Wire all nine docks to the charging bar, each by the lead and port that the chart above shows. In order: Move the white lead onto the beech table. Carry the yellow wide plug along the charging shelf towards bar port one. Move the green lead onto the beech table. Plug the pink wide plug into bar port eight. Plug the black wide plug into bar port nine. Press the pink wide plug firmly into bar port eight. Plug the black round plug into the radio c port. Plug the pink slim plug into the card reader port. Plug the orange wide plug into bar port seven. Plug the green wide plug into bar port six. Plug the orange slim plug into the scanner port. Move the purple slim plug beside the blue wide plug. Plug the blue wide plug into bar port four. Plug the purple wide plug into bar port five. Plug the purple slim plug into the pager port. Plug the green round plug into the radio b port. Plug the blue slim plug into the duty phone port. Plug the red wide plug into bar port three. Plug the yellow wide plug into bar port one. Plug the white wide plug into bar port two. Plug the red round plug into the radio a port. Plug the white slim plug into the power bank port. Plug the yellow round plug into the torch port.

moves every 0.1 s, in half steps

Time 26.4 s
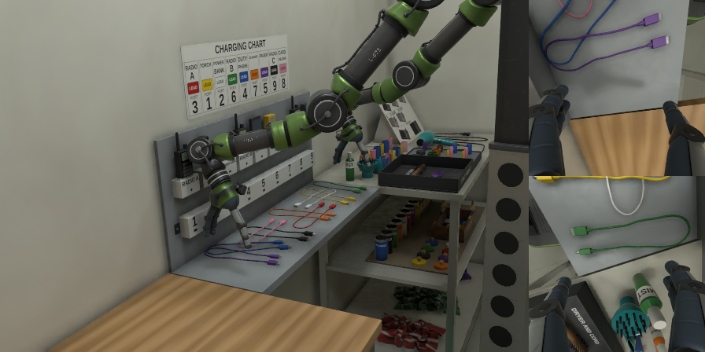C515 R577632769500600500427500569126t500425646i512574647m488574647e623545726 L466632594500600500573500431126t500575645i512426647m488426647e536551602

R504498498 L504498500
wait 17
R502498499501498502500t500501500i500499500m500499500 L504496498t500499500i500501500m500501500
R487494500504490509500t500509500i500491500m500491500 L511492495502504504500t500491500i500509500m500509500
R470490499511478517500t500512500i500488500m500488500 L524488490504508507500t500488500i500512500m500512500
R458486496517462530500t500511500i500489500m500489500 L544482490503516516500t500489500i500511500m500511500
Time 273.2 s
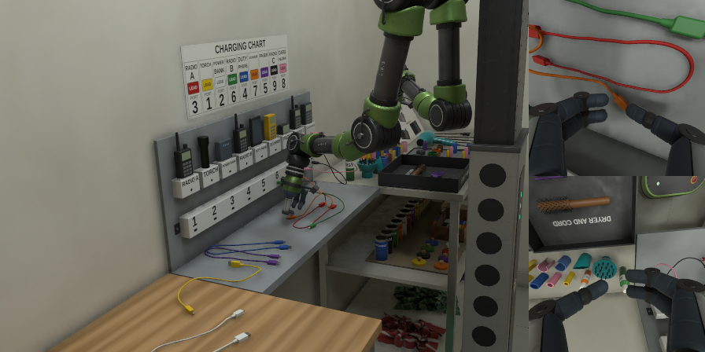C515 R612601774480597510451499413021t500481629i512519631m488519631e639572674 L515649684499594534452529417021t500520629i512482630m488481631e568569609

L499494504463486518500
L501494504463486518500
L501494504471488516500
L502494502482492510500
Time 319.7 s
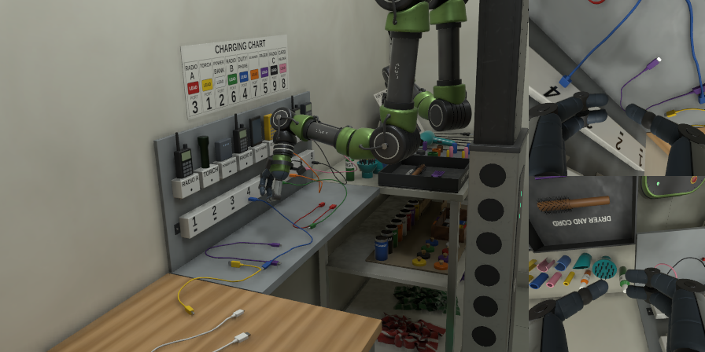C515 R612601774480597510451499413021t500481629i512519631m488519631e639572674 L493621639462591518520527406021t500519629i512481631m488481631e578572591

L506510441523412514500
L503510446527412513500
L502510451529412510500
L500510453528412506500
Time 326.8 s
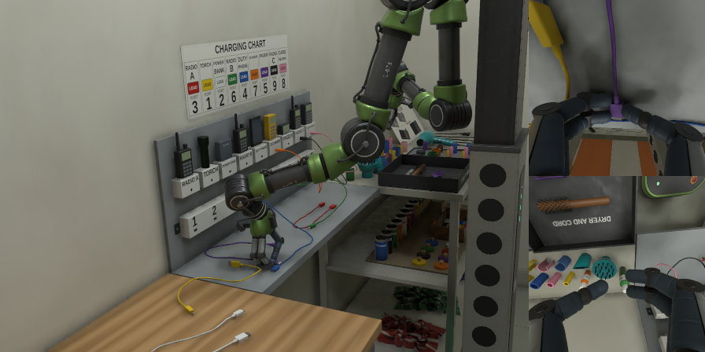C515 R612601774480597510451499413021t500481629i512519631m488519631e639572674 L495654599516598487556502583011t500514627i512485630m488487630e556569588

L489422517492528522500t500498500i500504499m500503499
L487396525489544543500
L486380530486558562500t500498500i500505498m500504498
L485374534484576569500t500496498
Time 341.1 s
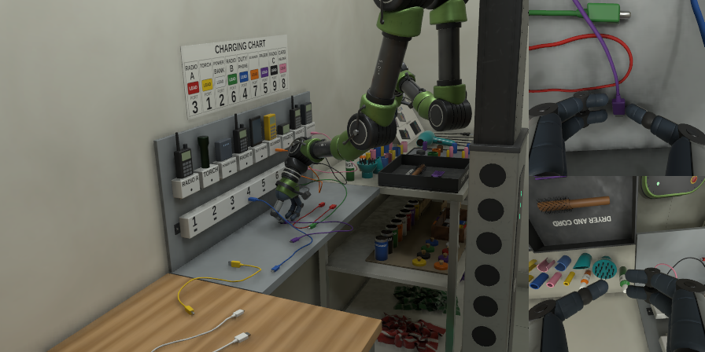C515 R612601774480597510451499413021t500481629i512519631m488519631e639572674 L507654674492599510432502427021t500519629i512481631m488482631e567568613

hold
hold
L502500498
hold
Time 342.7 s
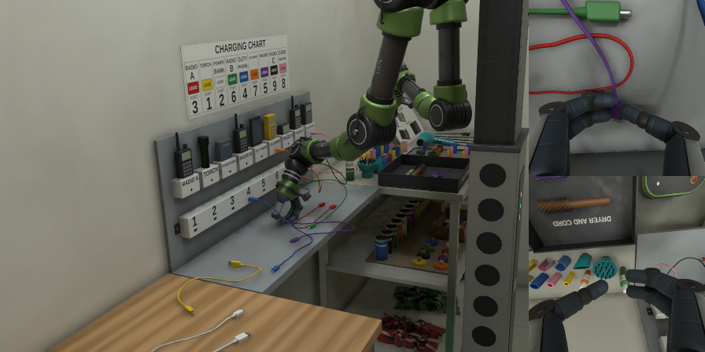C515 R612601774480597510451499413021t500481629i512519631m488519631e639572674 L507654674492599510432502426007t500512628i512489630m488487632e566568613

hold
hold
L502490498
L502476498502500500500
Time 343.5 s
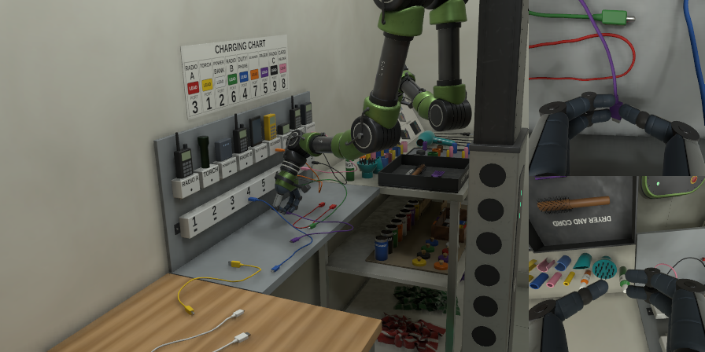C515 R612601774480597510451499413021t500481629i512519631m488519631e639572674 L508645675495598520435512425006t500511627i512490630m488486632e569570607

L476424534544484487500
L470444541531490491500
L469468539515494495500
L474484532
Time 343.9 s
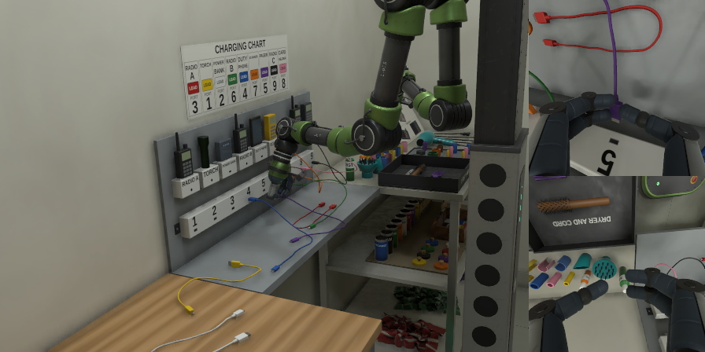C515 R612601774480597510451499413021t500481629i512519631m488519631e639572674 L503634682498591540442532425006t500511627i512490630m488486632e568570606

L483494518
hold
hold
hold
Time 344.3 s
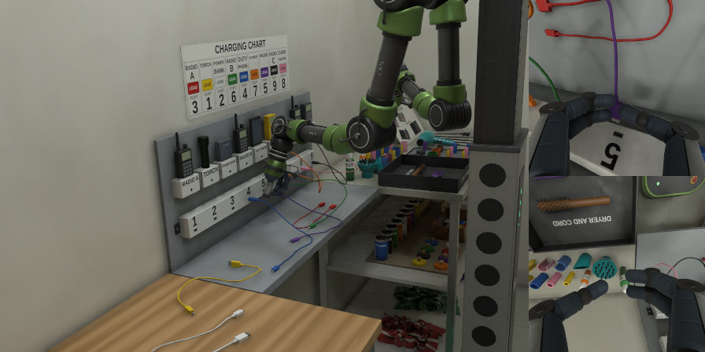C515 R612601774480597510451499413021t500481629i512519631m488519631e639572674 L501633685499591541443533425006t500511627i512490630m488486632e566569608

hold
hold
hold
L492492502504498497500
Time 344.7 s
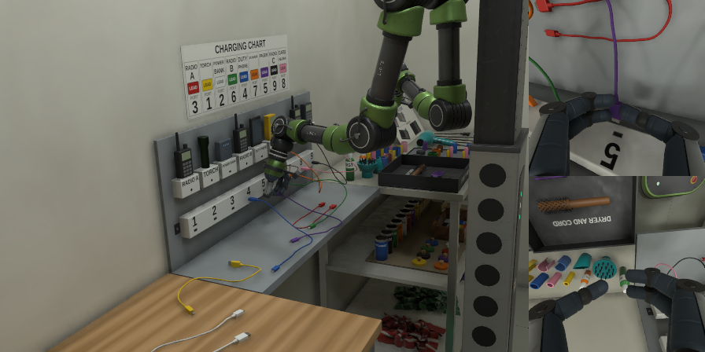C515 R612601774480597510451499413021t500481629i512519631m488519631e639572674 L501633685499591541443533425006t500511627i512490630m488486632e566569608

L484486503505496495500
L478482503505494493500
L480486502503496493500
L484492503
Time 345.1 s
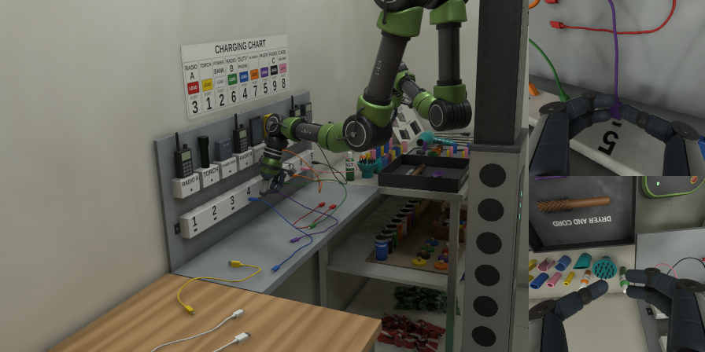C515 R612601774480597510451499413021t500481629i512519631m488519631e639572674 L498631685501590543446536424006t500511627i512490630m488486632e563568609

L491496504
L495500503
L496500503
hold
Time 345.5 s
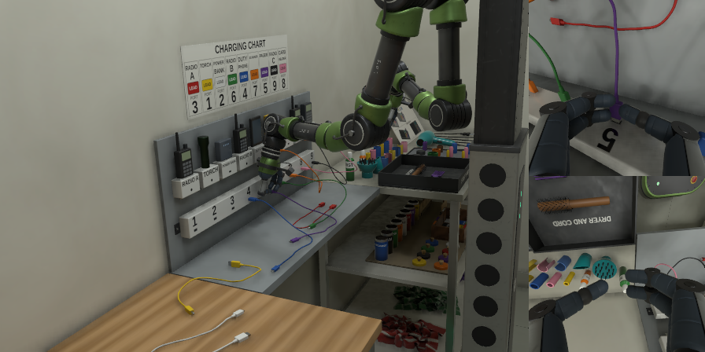C515 R612601774480597510451499413021t500481629i512519631m488519631e639572674 L497631686501590543447537424006t500511627i512490630m488486632e562567611

L496498501
hold
hold
hold
L500498500504500499500
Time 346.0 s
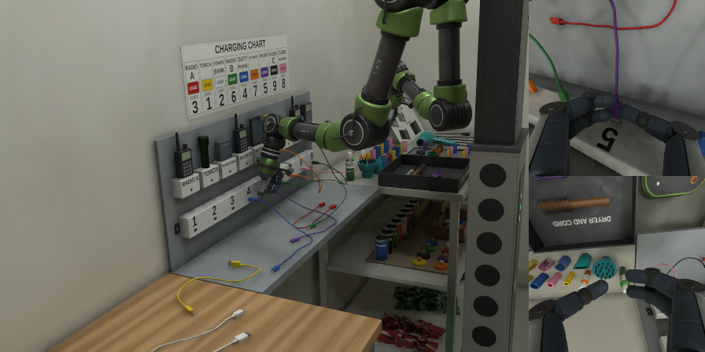C515 R612601774480597510451499413021t500481629i512519631m488519631e639572674 L496631686501590543447537424006t500511627i512490630m488486632e562567611

L500496498
hold
L500496498502500500500
L498496500
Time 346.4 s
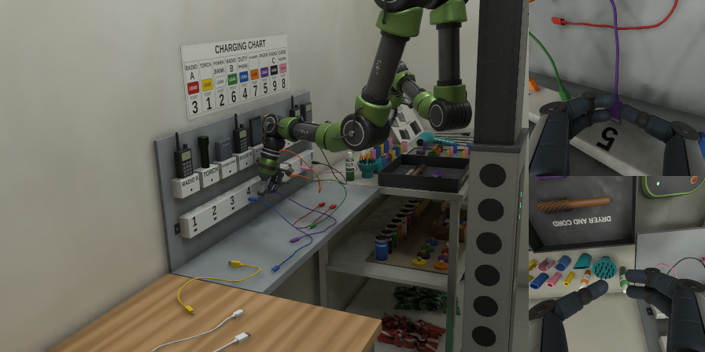C515 R612601774480597510451499413021t500481629i512519631m488519631e639572674 L496631686502590544447538425006t500511627i512490630m488486632e562568610

L496496501504500499500
L495496503505500497500
L493498504
L491498504498500502500
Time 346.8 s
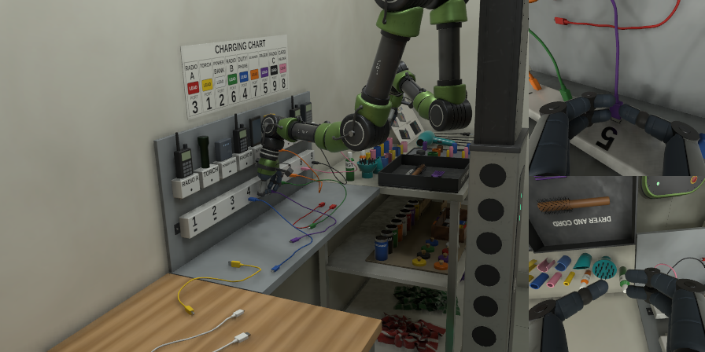C515 R612601774480597510451499413021t500481629i512519631m488519631e639572674 L496631686503589546447541425006t500511627i512490630m488486632e561567610

L491496506493500506500
L489496506497498505500
L487496507504498499500
L485496507
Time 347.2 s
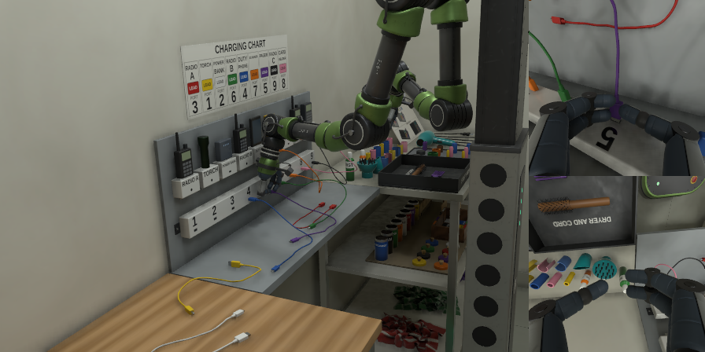C515 R612601774480597510451499413021t500481629i512519631m488519631e639572674 L496631686502590544447539424006t500511627i512490630m488486632e561567611

L485496507502500500500
L485496507498500502500
hold
hold
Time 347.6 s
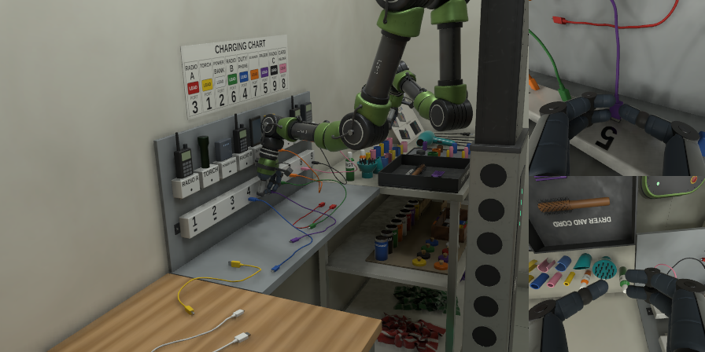C515 R612601774480597511451499413021t500481629i512519631m488519631e639572674 L496631686503589545447539425006t500511627i512490630m488486632e561567611

L487496507
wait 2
L491496506502500502500
L495496503504500501500
L496496503501498504500
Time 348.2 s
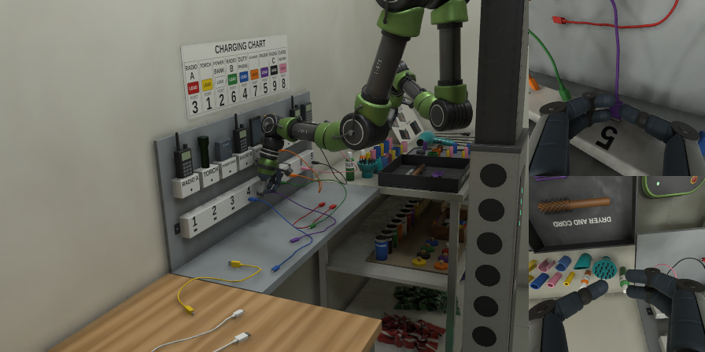C515 R612601774480597510451499413021t500481629i512519631m488519631e639572674 L496631686503589545447540425006t500511627i512490630m488486632e561567611

L496496503495498505500
L495496503498500502500
L493496504506500499500
L491496504506500499500
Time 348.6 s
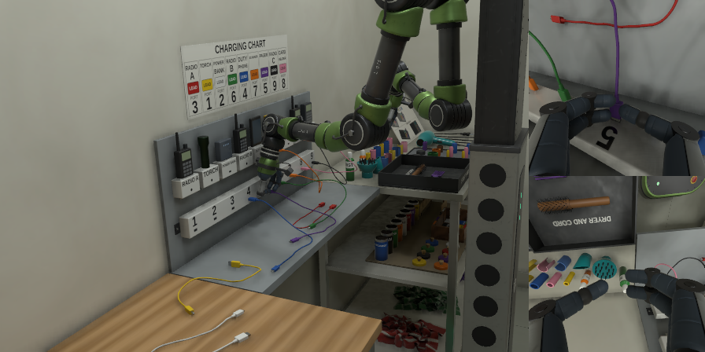C515 R612601774480597510451499413021t500481629i512519631m488519631e639572674 L496631686502589545447539425006t500511627i512490630m488486632e561567611

L489494506498500502500
L487494507496500503500
L488494509500500500500
hold
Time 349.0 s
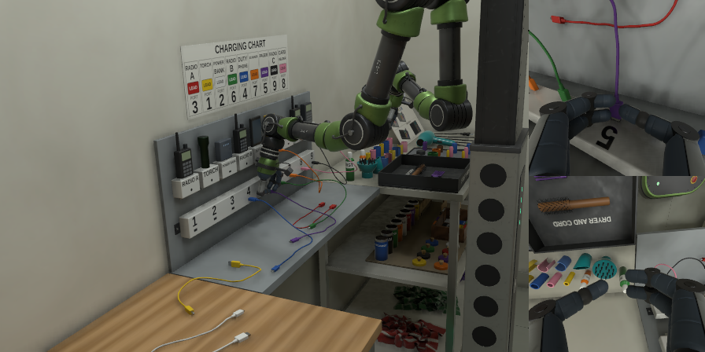C515 R612601774480597510451499413021t500481629i512519631m488519631e639572674 L496631686502590544447539425006t500511627i512490630m488486632e561567611

hold
L487496507
hold
hold
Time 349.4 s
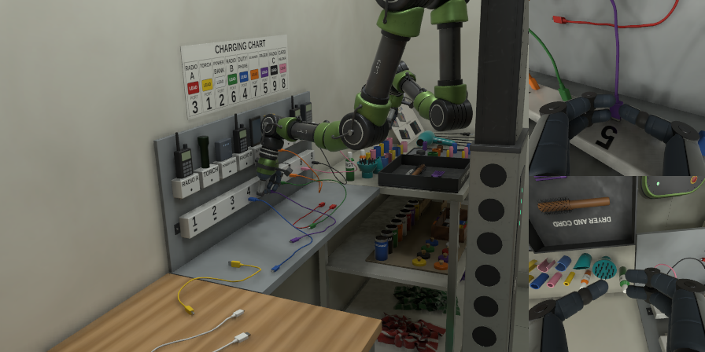C515 R612601774480597511451499413021t500481629i512519631m488519631e639572674 L496631686503589545447540425006t500511627i512490630m488486632e561567611

L487494507506498499500t500486490i500512493m500515490
L485494507508498498500t500484489i500513492m500517489
L484494510500500502500
L484494510491500506500
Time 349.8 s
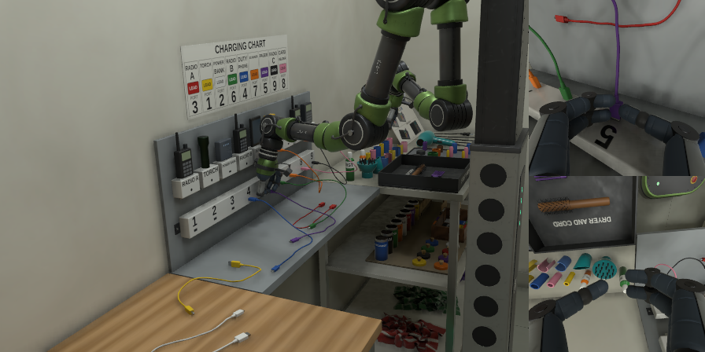C515 R612601774480597511451499413021t500481629i512519631m488519631e639572674 L495631687503589546448541425006t500511627i512490630m488486632e561567611

L484494510495500505500
L488496509504500499500
L488496509
L486496509504500501500
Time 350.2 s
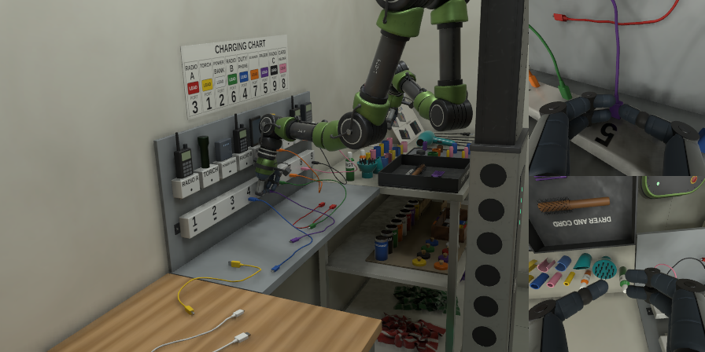C515 R612601774480597511451499413021t500481629i512519631m488519631e639572674 L495631687504589546448541425006t500511627i512490630m488486633e560567612

hold
hold
L486496509500498502500
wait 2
L491496506
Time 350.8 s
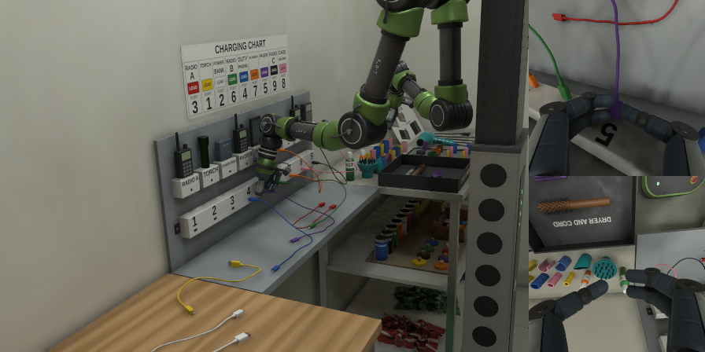C515 R612601774480597511451499413021t500481629i512519631m488519631e639572674 L495631687503589545447540425006t500511627i512490630m488486633e560567612

L496498503
L502500500
L504500497
hold
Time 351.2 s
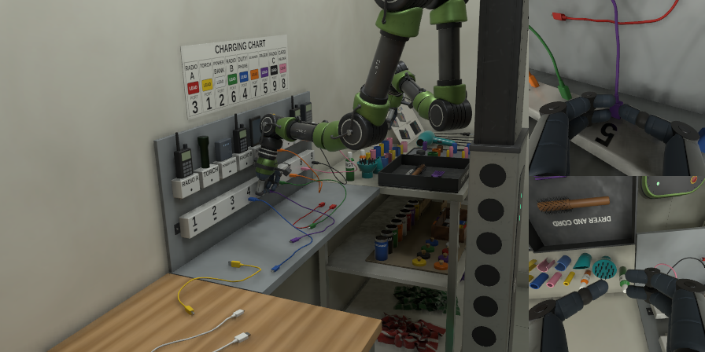C515 R612601774480597510451499413021t500481629i512519631m488519631e639572674 L495631687502589545447540425006t500511627i512490630m488486633e561567611

hold
hold
L502500500t500488492i500510494m500513492
L500500500t500496498i500504499m500505498
Lt500501500i500499500m500499500
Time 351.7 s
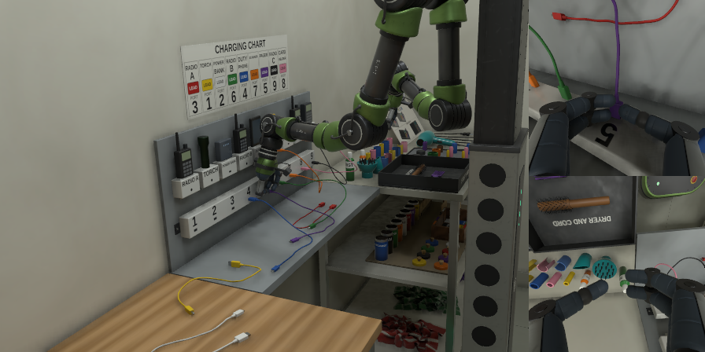C515 R612601774480597510451499413021t500481629i512519631m488519631e639572674 L495631687502589546447540425006t500511627i512490630m488486633e561567611

Lt500502500i500498500m500498500
L500498500500500502500t500504500i500496500m500496500
L502496498503500504500t500504500i500495500m500495500
L505492495504500507500t500506501i500492501m500496499
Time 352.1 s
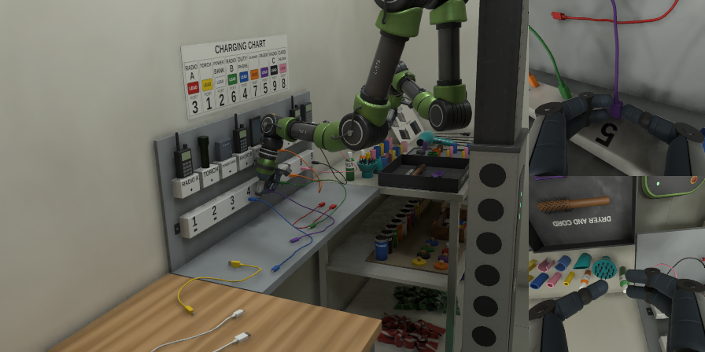C515 R612601774480597510451499413021t500481629i512519631m488519631e639572674 L495631687502589546447540425013t500515627i512487630m488483633e561567611

L506486489506500509500t500504502i500492501
L510480481507500513500t500503502i500496501m500500499
L514472477510500516500i500499500m500500499
L517470474510500520500
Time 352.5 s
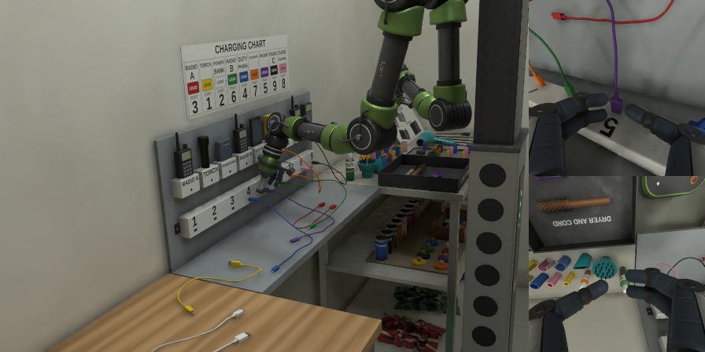C515 R612601774480597510451499413021t500481629i512519631m488519631e639572674 L496627684494586550444539427021t500519629i512481631m488481631e566569606

L519472474510500520500t500501500i500501500
L516482480509500514500
hold
L504496497502500502500
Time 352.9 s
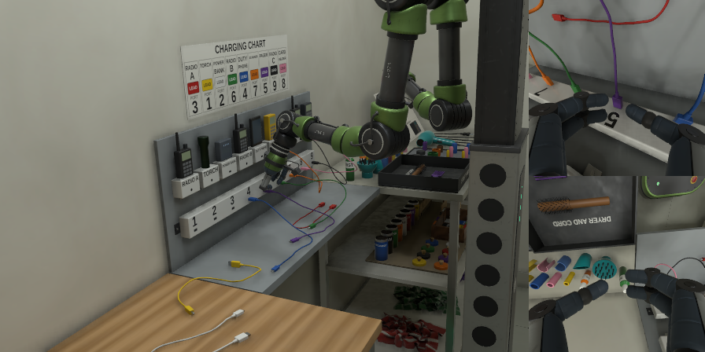C515 R612601774480597510451499413021t500481629i512519631m488519631e639572674 L498624682488583554441537429021t500520629i512481631m488481631e572571599

hold
hold
R489490478500494500500 L519496484
R476482454500490500500 L540492467
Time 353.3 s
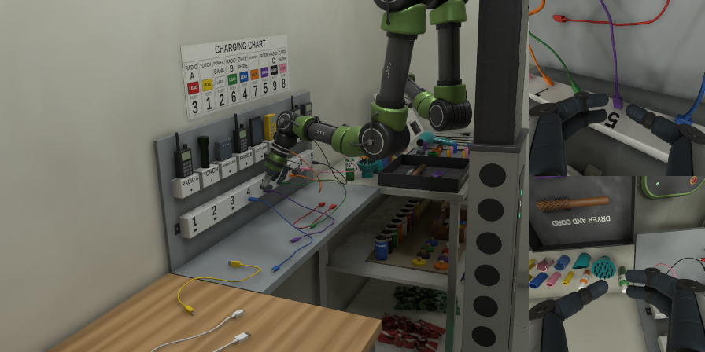C515 R611600773480597510453499412021t500481629i512519631m488519631e639572673 L499624681488584554441537428021t500520629i512482631m488481631e572571599

R457472421498482500500 L561488440
R444468397498476500500 L570486414
R431468377496468501500 L564488386
R423470367496464501500 L551490365498498500500
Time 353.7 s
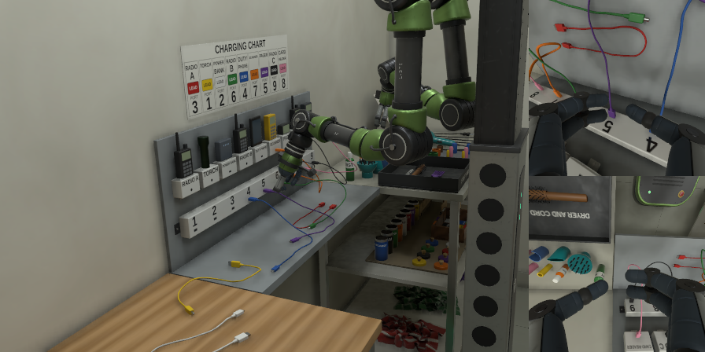C515 R601595755479598506466499406021t500481629i512519631m488519631e645570666 L510622666488583554441537428021t500520629i512482631m488481631e583573586

R417478360496464499500 L529496355495494503500
R417486358498462498500 L510500351489488504500
R415494358498462498500 L491504351485484505500
R415500358496462501500 L479506351481480506500
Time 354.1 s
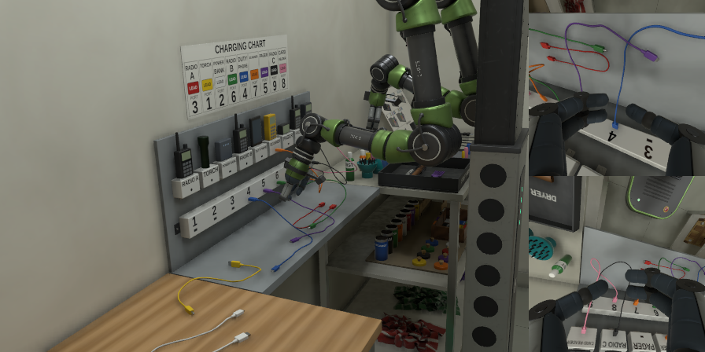C515 R587593731480598501487499401021t500481629i512519631m488519631e659567664 L511622640483586548445532423021t500520629i512482631m488481631e597570575

R413506359496462501500 L467508354477476507500
R413514359496460499500 L459512355473472508500
R411522359498460498500 L454512358471470506500
R410526362498460498500 L450514359468468505500
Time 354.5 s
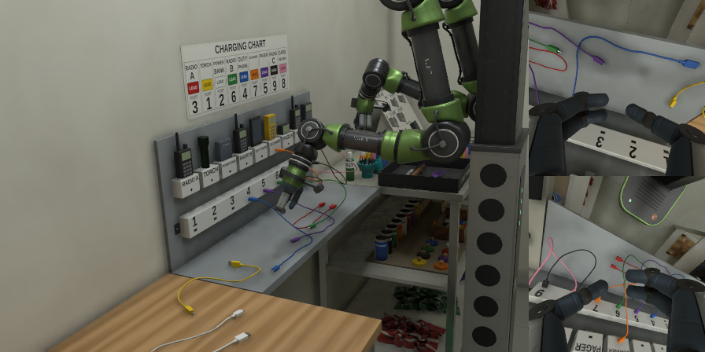C515 R572595708482598496510498401021t500481629i512519631m488519631e665568678 L505624615473591531457518411021t500520629i512482631m488481631e605569576

R410534362498462500500 L444514361468468503500
R410540364498462500500 L443514363467468501500
R412548363498462498500 L445514377471472500500
R410552366498462498500 L453512393475478499500
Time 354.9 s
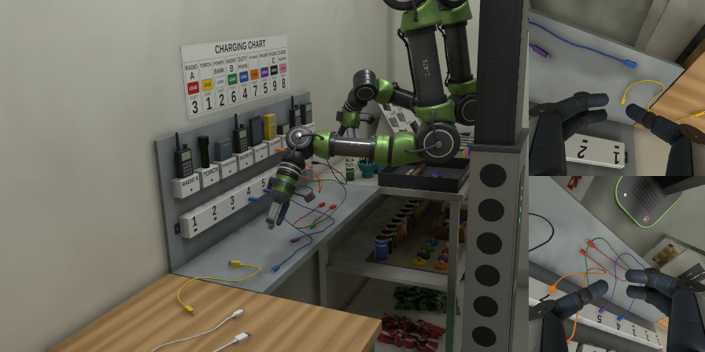C515 R557602685484598493532498405021t500481629i512519631m488519631e655571687 L495626592469595510473502404021t500520629i512482631m488481631e602570582

R411558369498462498500 L463508420484484499500
R412564373498464500500 L474504442490490500500
R413572377500464500500 L485502466
R414578381500466500500 L495500485496498501500
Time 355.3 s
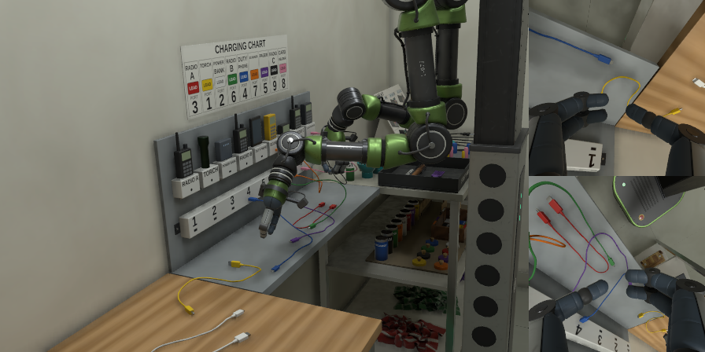C515 R543612666486599490549498413021t500481629i512519631m488519631e639572685 L491627583470595504479497402021t500520629i512482631m488481631e597571585

R413586387500466500500
R412592394498468500500 L502498500
R412600402498472502500
R412606412498474502500
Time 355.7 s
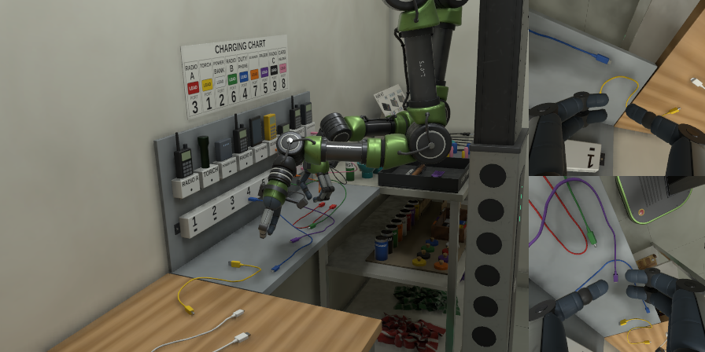C515 R526630645489599488566498425021t500481629i512519631m488519631e624572678 L491628582469595502479496402021t500520629i512482631m488481631e597571585

R422602431498480502500
R434590450498486502500
R451570471498492502500
R464552485
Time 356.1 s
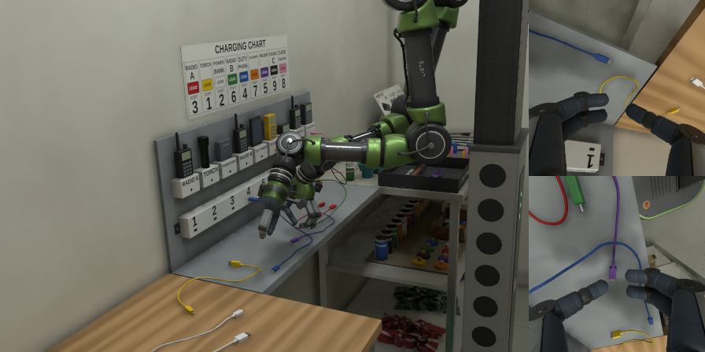C515 R515645637490599487572498431021t500481629i512519631m488519631e609568670 L490628582469595502479496402021t500520629i512482631m488481631e597571585

R480530494
hold
R498502500
hold
hold
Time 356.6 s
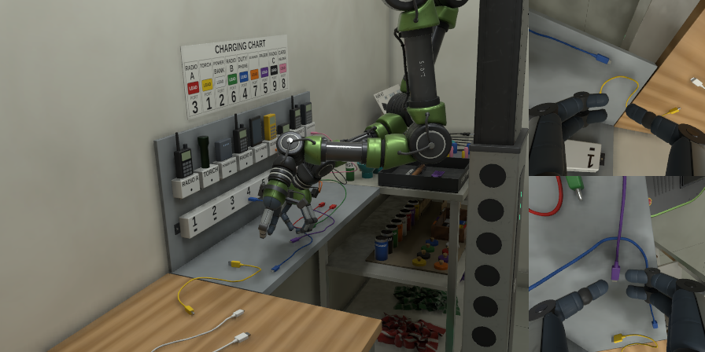C515 R513648636490599487572498431021t500481629i512519631m488519631e605566669 L491628582469595502479496402021t500520629i512482631m488481631e597571585

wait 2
R503500504 L502498502
hold
R503498505
hold
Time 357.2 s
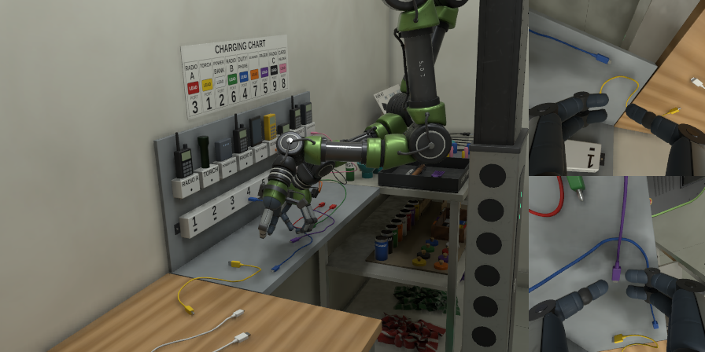C515 R513648637490599487572498431021t500481629i512519631m488519631e606566669 L490628582469595502479496402021t500520629i512482631m488481631e597571585

R502498502
L502498502
hold
R502506498500502500500
R503518495500508500500
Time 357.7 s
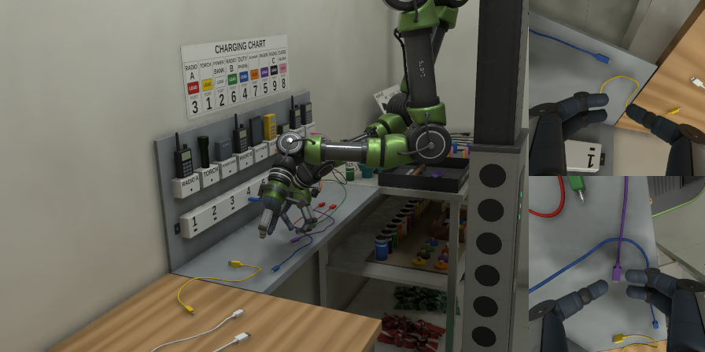C515 R513648637490599487572498431021t500481629i512519631m488519631e605566669 L490628582469595502479496402021t500520629i512482631m488481631e597571585

R505528495500510500500
R505534497
R506532499
R502528502
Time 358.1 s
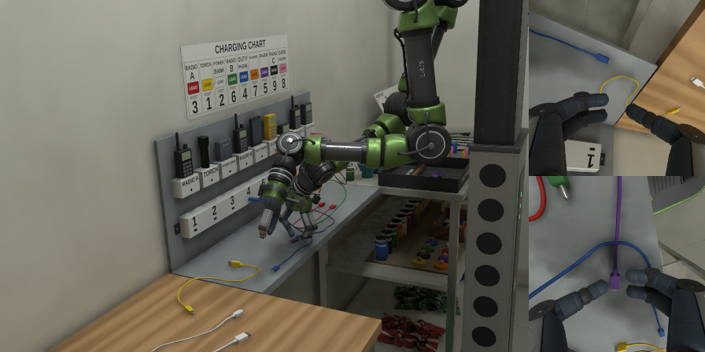C515 R514654636489599487569498428021t500481629i512519631m488519631e603565667 L490628582469595502479496402021t500520629i512482631m488481631e597571585

R502520502
hold
Rt500499501
hold
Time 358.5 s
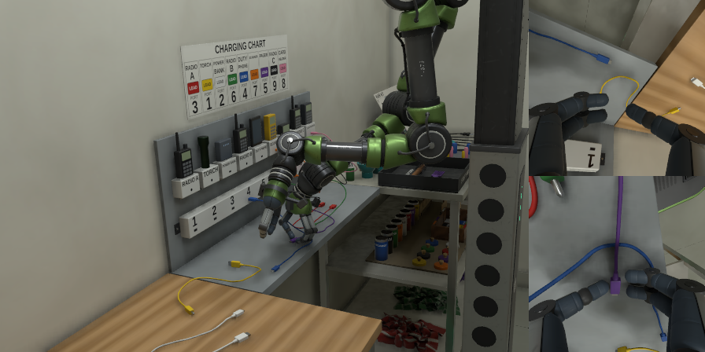C515 R513655636489599487569499427020t500481628i512518630m488519631e602564666 L491627582469595502479496402021t500520629i512482631m488481631e597571585

hold
Rt500503501i500496501m500495500
hold
Rt500504501i500496501m500495500
R506506501500500498500t500504501i500496501m500495500
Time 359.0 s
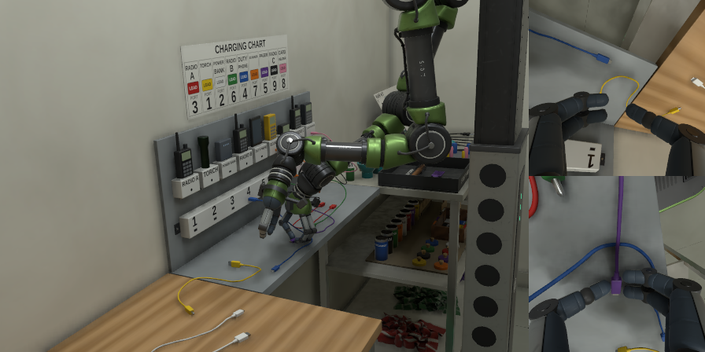C515 R513655636489599487569499427013t500484628i512515630m488514631e601564666 L490628582469595502479496402021t500520629i512482631m488481631e597571585

Rt500504501i500496501m500495500
Rt500499501i500496501m500495500
Rt500501500i500499500m500498499
Rt500504497i500497498m500496497
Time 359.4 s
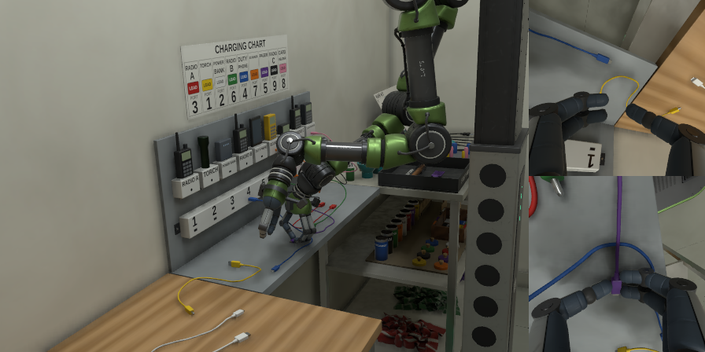C515 R513655636489599487569498427009t500486629i512512630m488511632e601564666 L491627582469595502479496402021t500520629i512482631m488481631e597571585

Rt500508495i500496497m500494495
R505506503t500509495i500495497
Rm500494497
Rt500507497
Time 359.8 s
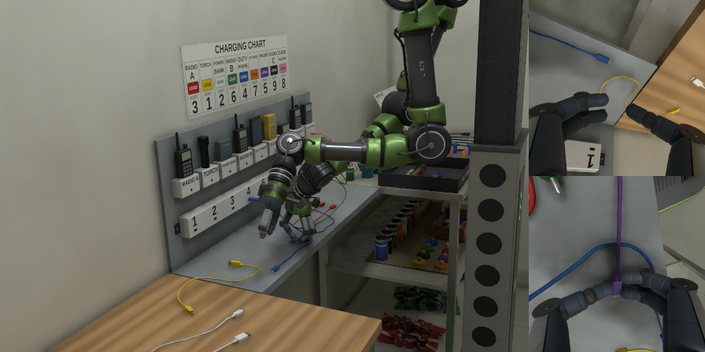C515 R513656636490599487569498427007t500488627i512512629m488511630e601564666 L490628582469595502479496402021t500520629i512482631m488481631e597571585

Ri500494498
hold
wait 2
R507492505
R509476504
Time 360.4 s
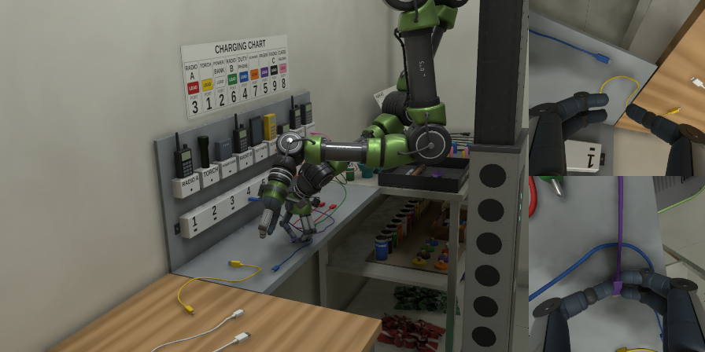C515 R513655636490599487569498427006t500488627i512512630m488511630e601564666 L490628582469595502479496402021t500520629i512482631m488481631e597571585

R514450507
R517422511t500504499i500496498m500495498
R524396517
R530376526t500505498i500495498m500494497
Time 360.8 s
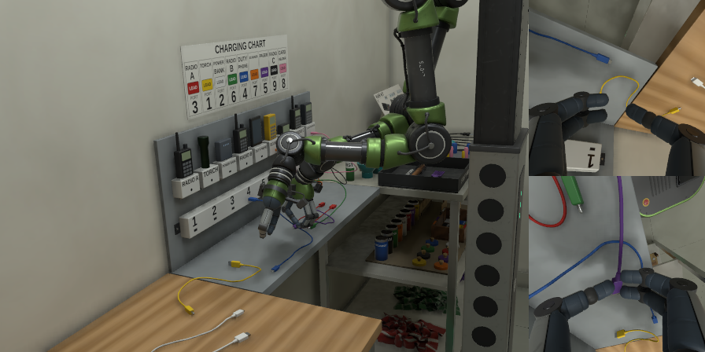C515 R516642638489599487569498427006t500489627i512512630m488510631e608567670 L490627582469595503479496402021t500520629i512482631m488481631e597571585

R538368537t500506497i500494497m500493496
R542366546500504500500t500507497i500493497
R546370556498510500500
R548374563496516499500
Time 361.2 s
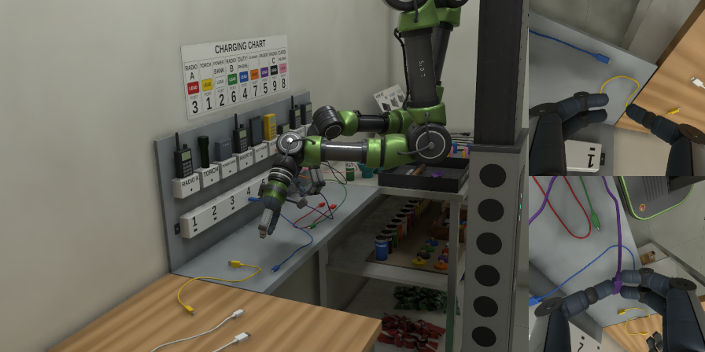C515 R523619646488598487566498425005t500489628i512512631m488511631e618571676 L490628582469595503479496402021t500520629i512482631m488481631e597571585

R551382575494524499500t500507496m500492495
R552388583492530500500
R552398593490540500500
R550406604488546501500
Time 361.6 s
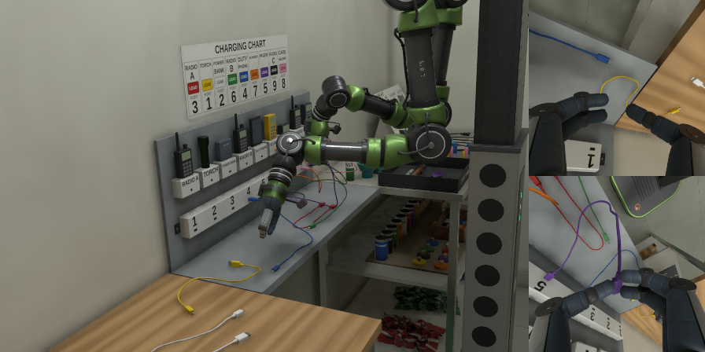C515 R530602658486598484554494416005t500489628i512512631m488511631e625572680 L490627582469595503479496402021t500520629i512482631m488481631e597571585

R549418614486556501500
R546432623484562501500
R542448632482568502500
R535464638480572502500
